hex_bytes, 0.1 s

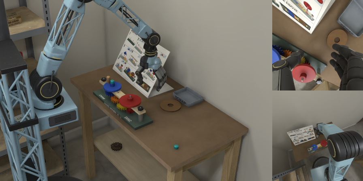R 75 1177 1968, 1 100 -1, 92 -1 -39, 91, tips 0 -58 176, 30 56 178, 0 56 179, -30 56 178. Base. Camera 1321, 0 53 85, 100 0 0

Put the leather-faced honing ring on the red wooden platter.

84C9148658107F488A659800800800800800800800800800800800800800800800
